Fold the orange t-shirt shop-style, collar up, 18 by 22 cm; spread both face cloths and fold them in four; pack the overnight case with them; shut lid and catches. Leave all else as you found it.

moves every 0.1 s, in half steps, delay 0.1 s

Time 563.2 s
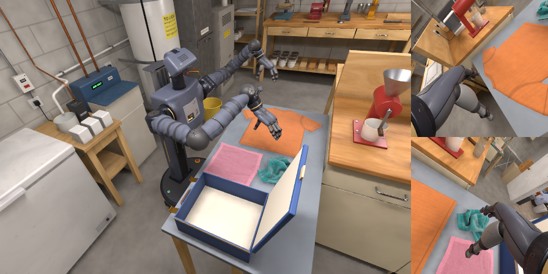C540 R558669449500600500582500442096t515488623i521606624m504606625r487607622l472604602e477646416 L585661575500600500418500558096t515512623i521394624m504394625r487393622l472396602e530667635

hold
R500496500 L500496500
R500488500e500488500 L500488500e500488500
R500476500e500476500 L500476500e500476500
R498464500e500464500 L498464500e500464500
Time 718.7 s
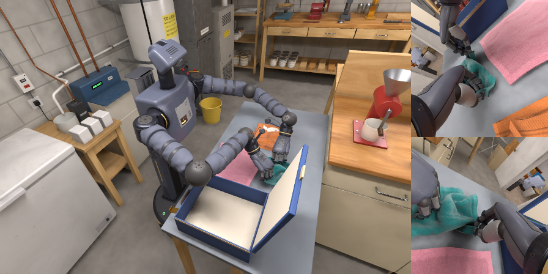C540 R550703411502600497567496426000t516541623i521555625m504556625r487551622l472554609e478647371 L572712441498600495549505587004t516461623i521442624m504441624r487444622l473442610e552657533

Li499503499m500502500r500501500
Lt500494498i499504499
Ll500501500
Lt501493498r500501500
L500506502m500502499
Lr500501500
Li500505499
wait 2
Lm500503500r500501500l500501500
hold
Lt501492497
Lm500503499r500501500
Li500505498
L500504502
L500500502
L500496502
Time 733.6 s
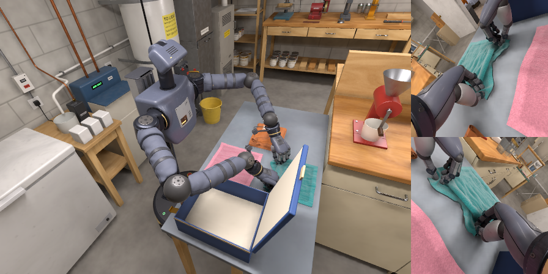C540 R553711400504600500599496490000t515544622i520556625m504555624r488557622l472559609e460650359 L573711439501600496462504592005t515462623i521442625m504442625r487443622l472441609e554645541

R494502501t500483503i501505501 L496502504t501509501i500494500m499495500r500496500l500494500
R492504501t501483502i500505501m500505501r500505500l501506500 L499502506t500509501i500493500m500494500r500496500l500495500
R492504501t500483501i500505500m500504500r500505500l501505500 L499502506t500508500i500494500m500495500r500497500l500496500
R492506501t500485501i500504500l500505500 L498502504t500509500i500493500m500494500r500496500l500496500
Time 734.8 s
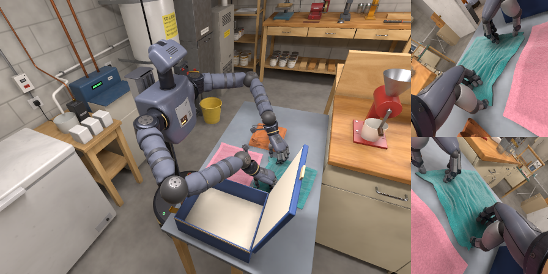C540 R549711401504600500599496490042t516515624i521572625m504573625r487573622l472575609e457650357 L571711442501600496462504592041t515483624i521428625m504426625r487427622l472425610e553645544

R494506501t499493501i500504500m500504500r500504500l500504500 L499502506t501506500i500495500m500496500r500496500l500496500
R492506499 L497502506i500496500r500497500
R492504499i500502500 L498500504i500496500m500497500
R494496501t499495500 L500492502t500504501
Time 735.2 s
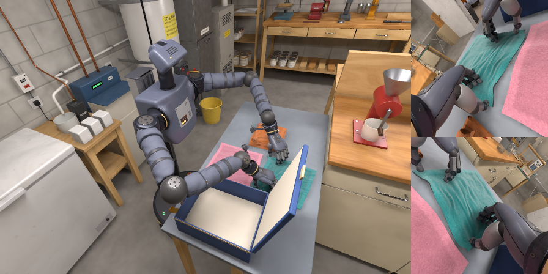C540 R548711401504600500599497490048t516513624i521576625m504577625r487577622l472579610e457650357 L571711443502600497462503593048t515485623i521423625m504422625r487423622l472421610e553645545

R498488500t498497500 L500482502i500499500
R500480500 L500476500t500495500i500502500m500501500r500504500l500504500
R500474500t499503500 L500472500500498500500t500484499i500507500m500503500
R506466497500504500500t501505500i500498500m500499500r500494500l500494500 L508466497500490500500t501474496i499512499m500506499r500504500
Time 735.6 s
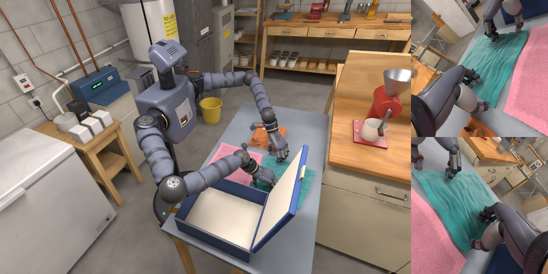C540 R548708401503600500599497490052t514510624i521577625m504577625r487577622l472579610e456649357 L571708444501600497462503592049t515486624i521422625m504422625r487424622l472423610e553643546

R513458494500508502500t501513499i500494499m500497499e512474503 L514460496500482502500t500498500i500501500m500501500r500501500l501500500e501478492
R517454492500508502500t501503500i500499500m500499500r500499500l500499500e515472504 L518456496500478502500t500508501i500496500r500497500l500496500e503472494
R517454492500508502500t501508500i500496500m500497500r500497500l500497500e513476505 L518454498502476500500t499513502i500494501m500499501l500497500
R517456492500510502500t500498501i500503501m500501501r500504500l500504500e513476505 L518454498502476500500
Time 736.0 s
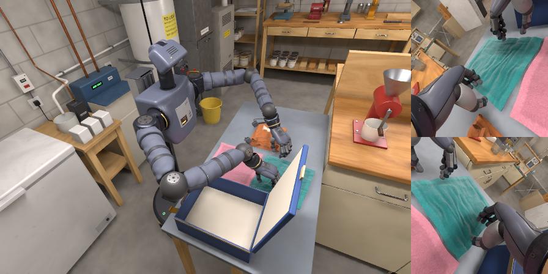C540 R550699400502600500599498485041t515519624i521574625m504575625r487573622l472575610e458644357 L574699443501600497450503586039t515479624i521425625m504424625r487425622l472422610e553639545

R517454492500510502500t500499500i500502500r500503500 L518454496502476502500
R517456494500508502500m500501500 L518456496502476502500i500501500
R517454492500508502500t500499500i500500499r500501500l500501500 L518454496502478500500t500499500r500501500l500501500
R517456492498510502500 L518456498502478500500
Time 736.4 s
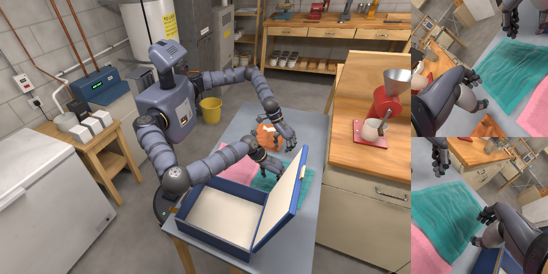C540 R554690398501600500598499478043t515518624i521576625m504576625r487576622l472578610e461639358 L578690443500600499435501576043t515482624i521424626m504424625r487423622l472422610e554634542

R515458492500510500500t500501500 L516458498502478502500
R510474497500506500500i500500501 L510474499500486502500
hold
R500500500
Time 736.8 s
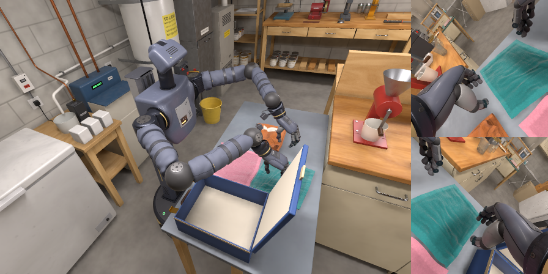C540 R557683397500600500596500473042t515518624i521575625m504575625r487576622l472578610e464636360 L580683442500600500426500568042t515481624i521424626m504424625r487424622l472422610e554630540

L500500500
R502500498r500499500l500499500 L502500498i500501500m500501500
R513506490500506500500 L515506486500502498500
R524512483500512500500i500499500 L529512474500506498500t500499500i500501500r500501500
R530516478500514500500t500501500m500499500 L537516470500508500500
